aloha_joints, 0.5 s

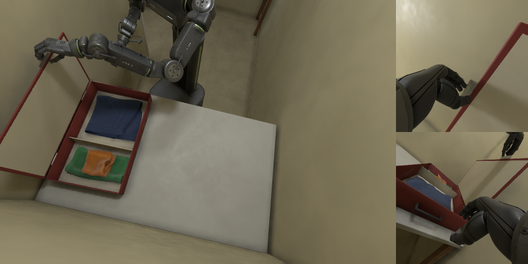R joints -17 22 -29 137 -19 -57 32, 392 -101 152, 40 7 -91, 90 17 41, 44, tips 12 11 105, 17 67 106, 3 68 105, -11 68 102, -23 69 92. L joints 62 12 -43 86 40 -39 -7, 670 -64 457, 68 -37 -63, -31 63 -71, 18, tips 13 -24 104, 18 -55 105, 4 -55 105, -10 -56 102, -24 -57 92. Torso joints 802. Base. Camera 766 642 1097, -33 -14 -93, -62 78 10
[1.085, 0.201, -0.743, 1.496, 0.700, -0.674, -0.130, 0.23, 0.013, -0.024, 0.104, 0.018, -0.055, 0.105, 0.004, -0.055, 0.105, -0.010, -0.056, 0.102, -0.024, -0.057, 0.092, -0.291, 0.392, -0.509, 2.389, -0.334, -0.989, 0.559, 0.54, 0.012, 0.011, 0.105, 0.017, 0.067, 0.106, 0.003, 0.068, 0.105, -0.011, 0.068, 0.102, -0.023, 0.069, 0.092, 0.802, 0.000, 0.000, 0.000]

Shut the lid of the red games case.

[1.057, 0.259, -0.731, 1.564, 0.724, -0.691, -0.128, 0.20, 0.013, -0.024, 0.104, 0.018, -0.051, 0.105, 0.004, -0.054, 0.105, -0.010, -0.056, 0.102, -0.023, -0.057, 0.092, -0.290, 0.392, -0.508, 2.388, -0.333, -0.989, 0.559, 0.54, 0.012, 0.011, 0.105, 0.017, 0.068, 0.106, 0.003, 0.068, 0.105, -0.010, 0.067, 0.102, -0.023, 0.070, 0.092, 0.802, 0.000, 0.000, 0.000]
